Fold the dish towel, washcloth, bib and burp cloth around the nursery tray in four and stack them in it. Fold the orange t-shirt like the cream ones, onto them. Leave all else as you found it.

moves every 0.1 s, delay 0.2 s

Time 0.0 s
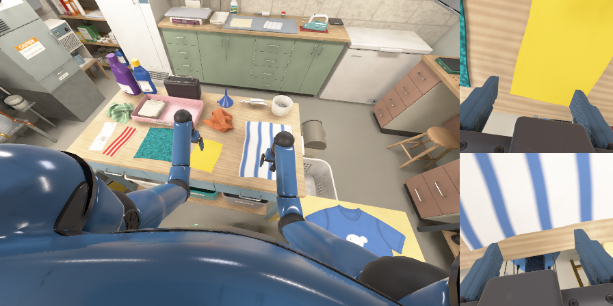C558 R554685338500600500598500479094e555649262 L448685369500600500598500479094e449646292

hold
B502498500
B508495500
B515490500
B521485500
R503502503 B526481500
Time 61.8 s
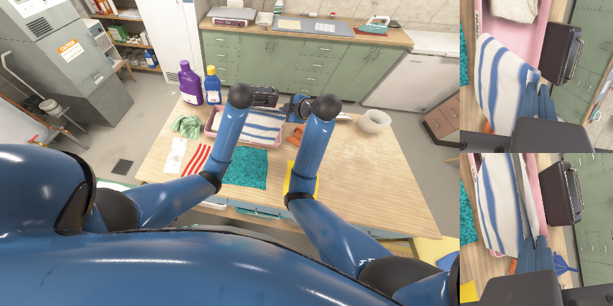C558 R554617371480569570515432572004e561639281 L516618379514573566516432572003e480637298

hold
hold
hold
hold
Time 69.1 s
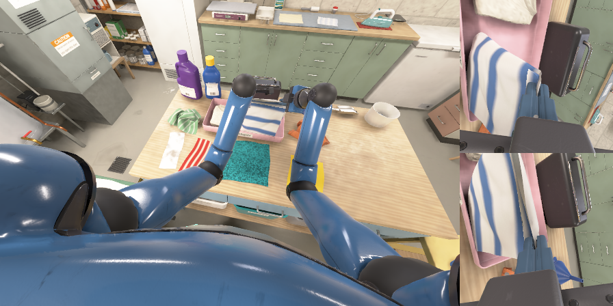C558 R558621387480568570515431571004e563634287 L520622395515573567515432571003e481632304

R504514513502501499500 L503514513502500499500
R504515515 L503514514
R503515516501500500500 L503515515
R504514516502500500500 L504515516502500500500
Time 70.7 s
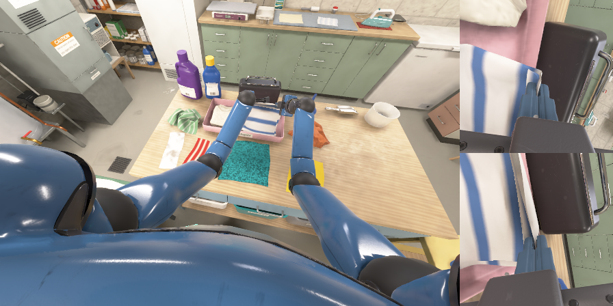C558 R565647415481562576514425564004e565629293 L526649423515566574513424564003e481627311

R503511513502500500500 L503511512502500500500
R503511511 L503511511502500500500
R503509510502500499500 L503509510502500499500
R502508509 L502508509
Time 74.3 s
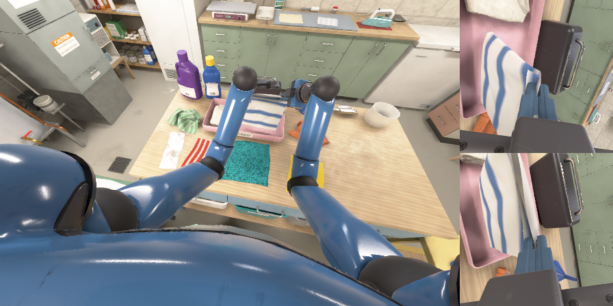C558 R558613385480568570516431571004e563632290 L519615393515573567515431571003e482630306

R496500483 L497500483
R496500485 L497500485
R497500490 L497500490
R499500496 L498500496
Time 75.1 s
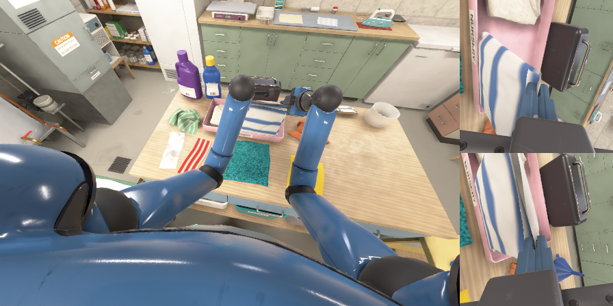C558 R556614377480568570516432571004e562636286 L517615385515573567515431571003e481634302

R500499499 L500499499
hold
hold
hold
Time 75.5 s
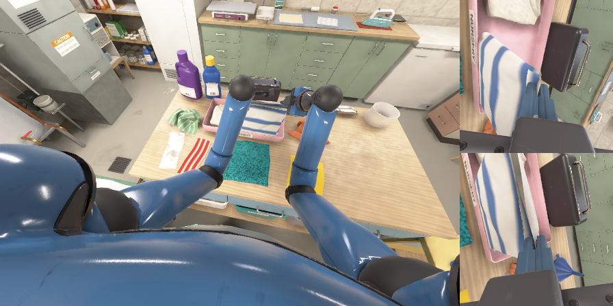C558 R556614377480568570516432571004e562636286 L518615385515573567515431571003e481634302

hold
hold
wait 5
R500494500 L500494500
R500488499501500499500 L500487500
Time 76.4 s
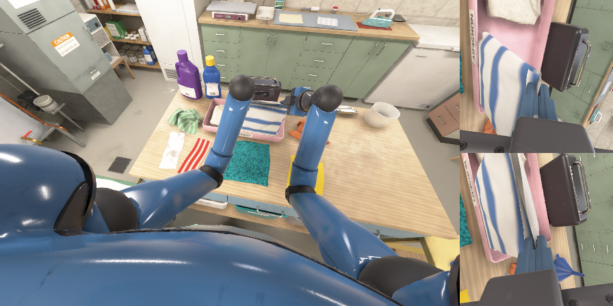C558 R556614377480568570516432571004e562636286 L518615385515573567515431571003e481634302

R500485499 L500485499501499500500
R499484499501500500500 L500484499502499500500
R499485499502500500500 L499485499502500500500
R500486498502500499500 L499486498
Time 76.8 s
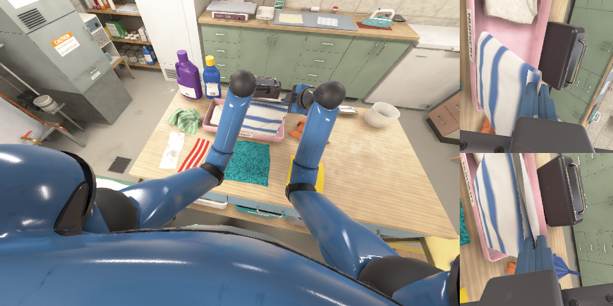C558 R556608377481568571515431570004e562633289 L518610385514572568515431570003e483631304

R500488498502500499500 L499488498502500499500
R499490497 L499490497
R498494493501500500500 L499494493501500500500
R498496489 L498496489
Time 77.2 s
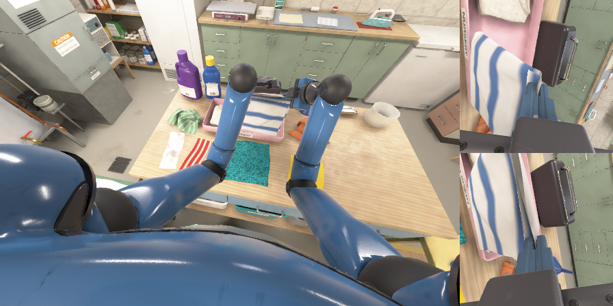C558 R556603376481566573515429568004e562632291 L517604384515570570514429569003e484629306

R496498484 L496498483
R495498479 L495498479
R495498479 L495498480
R496500483 L496500484
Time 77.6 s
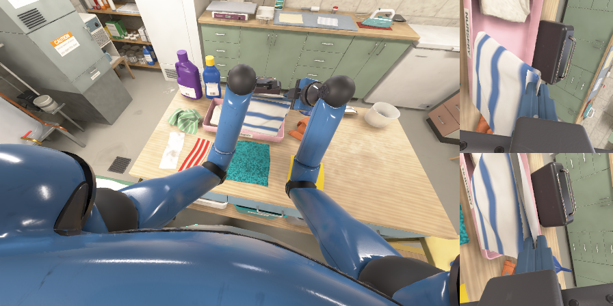C558 R554602370481565573515428568004e561634288 L516603378515570570515428568003e485631303

R497506490 L498506489
R498512495 L499512494
R499519497 L499519497
R500523497 L499523497
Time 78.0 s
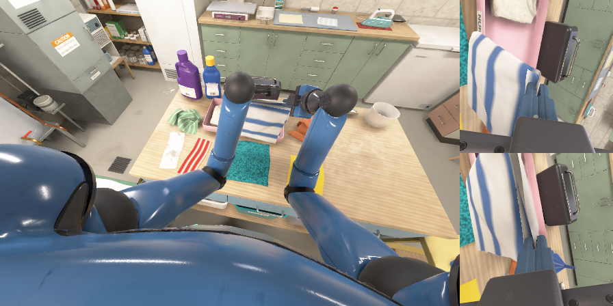C558 R553603364481565573515428568004e560637285 L515604372515570570514428568003e484634300

R500521498 L499521498
R500517499 L500517500
R501513503 L501513504
R502510509 L502510508
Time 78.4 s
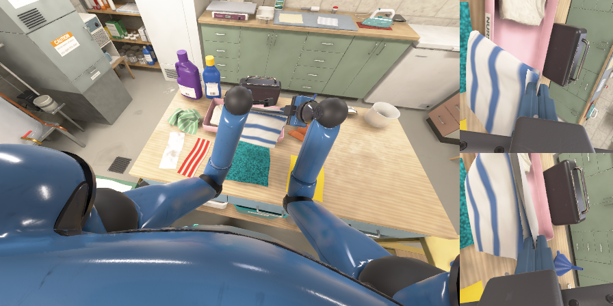C558 R553612363481565573515428568004e560642277 L514613371515570570514428568003e480640294

R503508514 L503508513
R504507517 L504507517
R505506520 L505506520
R506505522 L505505522
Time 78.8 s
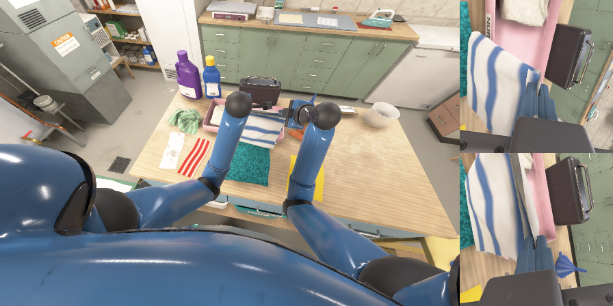C558 R554617369481565573515428568004e560642277 L516618377515570570515428568003e479640294

R506505524 L505504524
R506505524 L506505525
R506504524 L506505525
R506505524 L505505524
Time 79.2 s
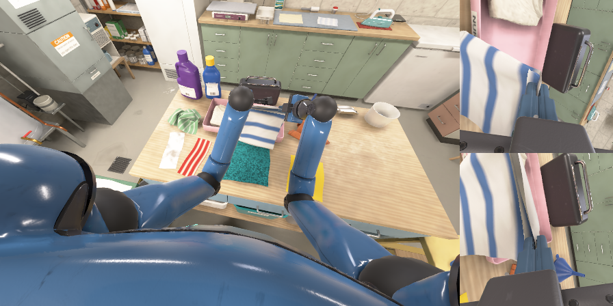C558 R556620379481566573515428568004e561639282 L518621388515570570514428568003e479637299

R506506523 L505505522
R505506520 L505506521
R504506518501500500500 L504506519501500499500
R504507517 L504507517
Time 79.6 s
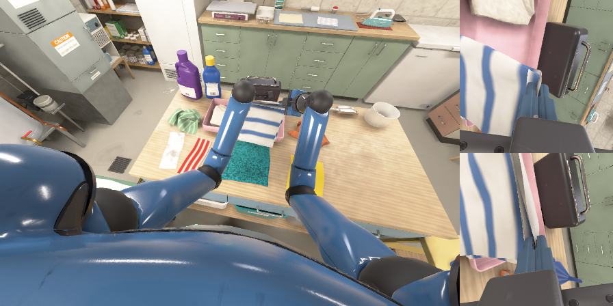C558 R559622389481566573515428568004e562635286 L520623397515570570514429568003e480633303

R504506516501500500500 L504507516502500500500
R504506516502500499500 L504507516
R504508515 L503507515
R504507515 L503507514501500499500
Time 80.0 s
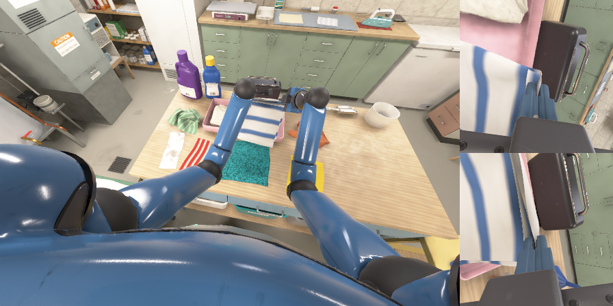C558 R560625397481565574514428567004e563633289 L522627405515569571514427567003e481631306

R504507514501500500500 L504507514
R504507513 L503507514501500500500
R503507513501500500500 L503506513502500500500
R503506512 L503506512
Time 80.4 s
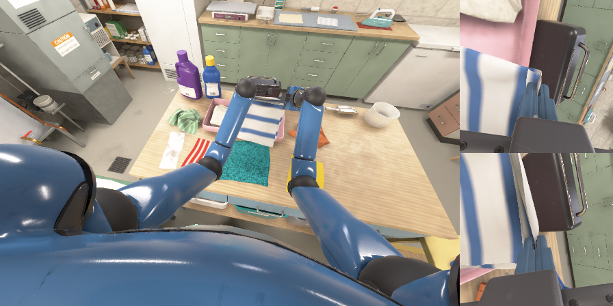C558 R562629404481564575514426566004e564631291 L524631412515568572514427567003e481629309

R503506511501501500500 L502506511
R503506511 L502506511501500499500
R502506510501500499500 L502506510
R502505509 L502505509
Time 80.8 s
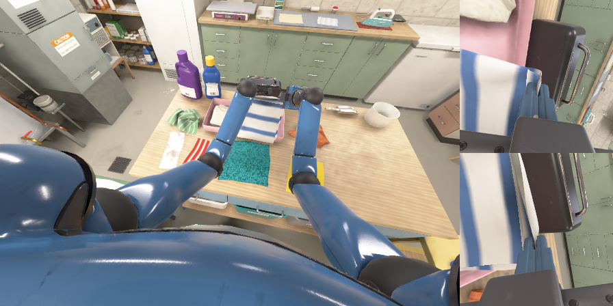C558 R563632409481563575514426566004e564629293 L525633417515567573514426565003e481627311

R502505508501500500500 L502505508501500500500
R502504507501500500500 L502504507
R502502504 L501502504
hold
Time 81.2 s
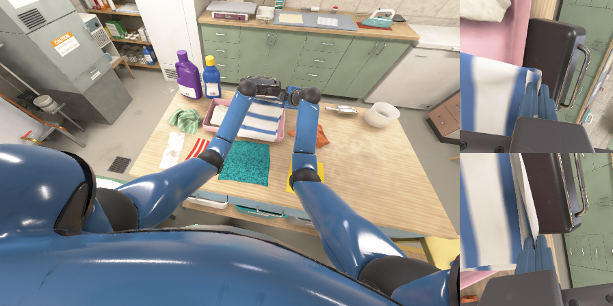C558 R564635413481562576514425565004e565627295 L526636421516566573513425565003e482625312

hold
hold
hold
L500500500
hold
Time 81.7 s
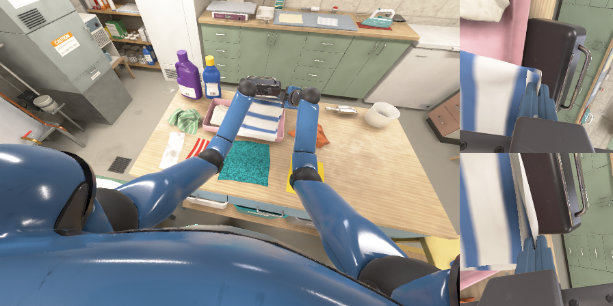C558 R565635414482562576514425564004e565627295 L526636422516566574513425564003e482625312

hold
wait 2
R500501502 L500501502
R501503505501500500500 L501503505501500500500
R502504507502500500500 L502504507502500500500
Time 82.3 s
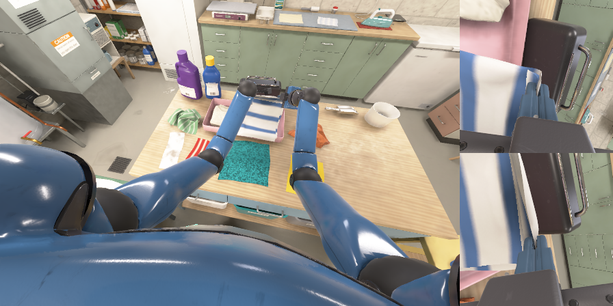C558 R565635414482562576514425564004e565627295 L526637422516566574513425564003e482625313

R502505508502500499500 L502505507
R502505508 L502505508502500499500
R502505509502500499500 L502505509502500499500
R503506509 L502506509502500500500
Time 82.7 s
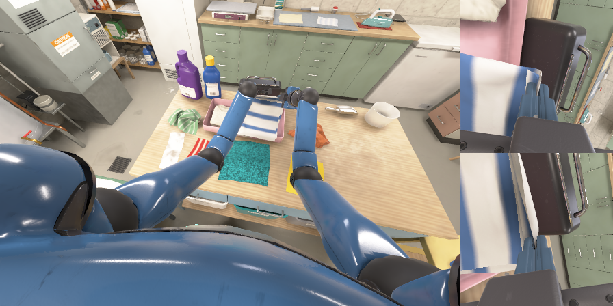C558 R565637417482560578513423563004e565625297 L527639425516564575513423563003e482623314

R503506510502500500500 L502506510502500500500
R503506510502500500500 L502506510502500499500
R502507510502500499500 L502506510502500499500
R502506510502501499500 L502506510502500499500
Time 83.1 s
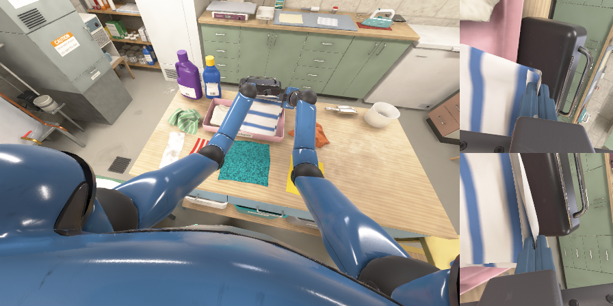C558 R567640422482558579513422561004e566623299 L528642430516562577513422561003e483621316

R502505509502501500500 L502505509502500499500
R502505508502500500500 L502505508502500500500
R502505507502500499500 L502505507502500500500
R502504506 L501504507
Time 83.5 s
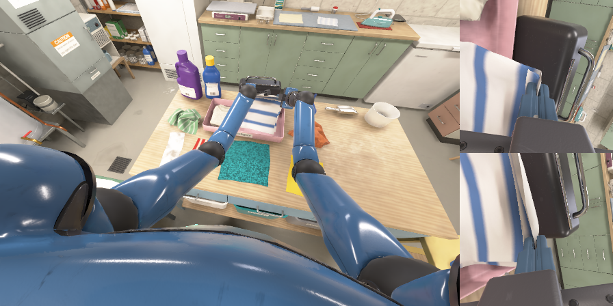C558 R568643426483556581513420558004e566620301 L529645434517560578512420559003e483618318

R501503505501500500500 L501503506501500500500
R501501503501500500500
L500500500
hold
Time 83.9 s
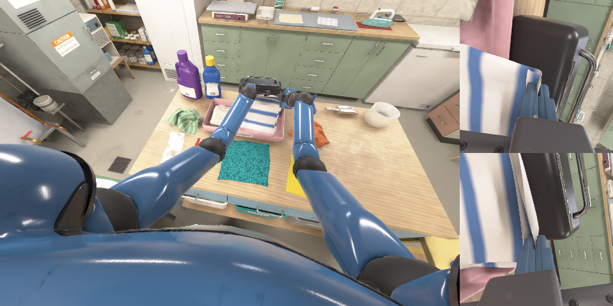C558 R568645429483555582512419557004e566618302 L530646437517558579512419557003e484616319

hold
hold
R500501500 L500500500
R500505501 L500505501
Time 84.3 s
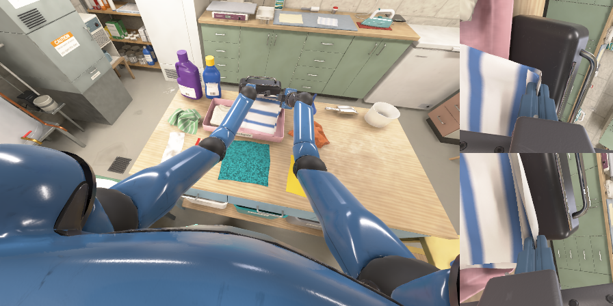C558 R568645429483554582512418557004e566618302 L530646438517558579512419557003e484616319

R500509502 L500509502
R500511502 L500511502
R500513501 L500513501
R501514501 L500514501
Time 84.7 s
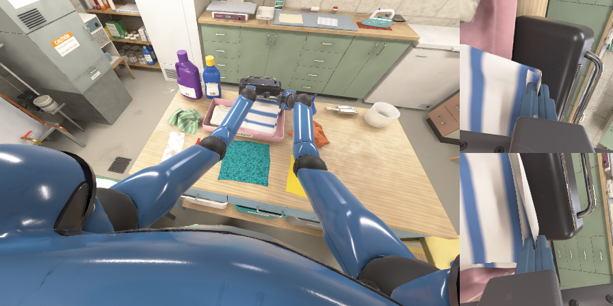C558 R568650430483555582512418557004e566618303 L530651438517558579512419557003e484615320

R501514501 L500514501
R500513500 L500514500
R500513499 L500513499
R500512498498500501500 L500512498498500500500
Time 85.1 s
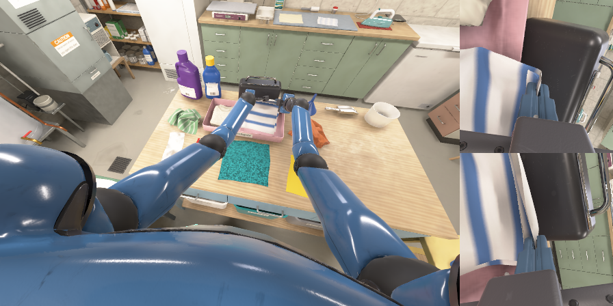C558 R568656431483555582512418557004e567617304 L530658439517558579512419557003e484613321

R500512496495500501500 L499511497495500501500
R499510494493500501500 L498511494494500501500
R498510491493500501500 L498510490493500501500
R497510489493500501500 L497509488493500502500
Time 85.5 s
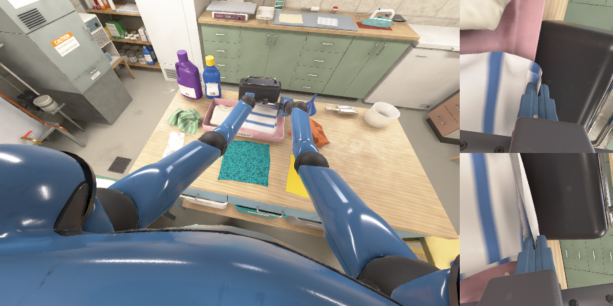C558 R568661429482560578513423563004e567615305 L530663437516564575513423563003e485611322

R496509487493500502500 L497509487493500502500
R497507487493500502500 L497509487493500501500
R497509487493500501500 L497508487493500501500
R497509488493500501500 L497509488493500502500
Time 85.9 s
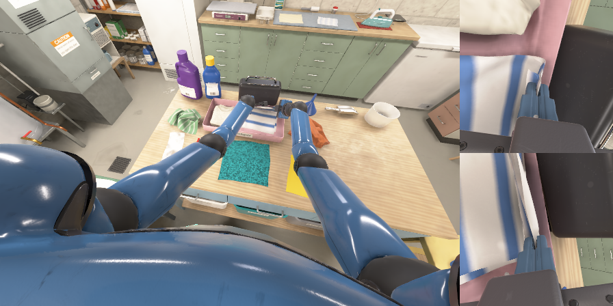C558 R567665424480567572515430570004e567617303 L529666432515571569515430570003e484614321

R497510489493500502500 L497509489493500502500
R498509490493500502500 L498509490493500501500
R498508490493500501500 L498509490493500501500
R498507490494500501500 L497508490494500502500
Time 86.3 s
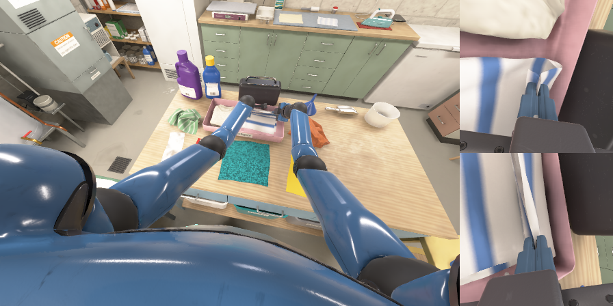C558 R566669419479574564517438577004e566618303 L528671427513578561516438577003e484614320

R497507491494500501500 L497507491494500501500
R498507491495500501500 L498507491494499501500
R498506492495500501500 L498506492495499501500
R499506493495500501500 L499505493496500501500
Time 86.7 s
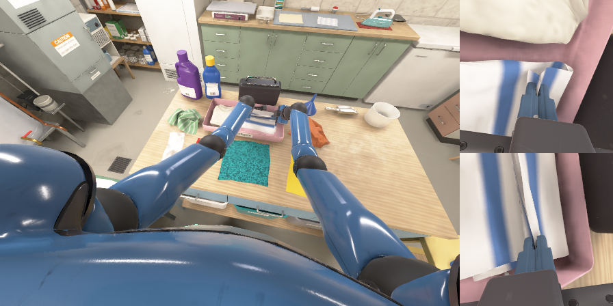C558 R565673415478579557518445582004e566618302 L526674423512584553517446582003e484613321

R499504495497500501500 L499504494496500501500
R499503496
R499501498499500500500
L499500499
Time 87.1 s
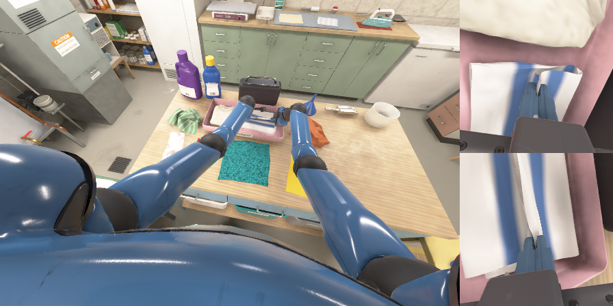C558 R564675412477581554519450584004e566618302 L526676421510587549518450585003e485613321

R500499500
hold
hold
L500500500
R500501500 L501501501
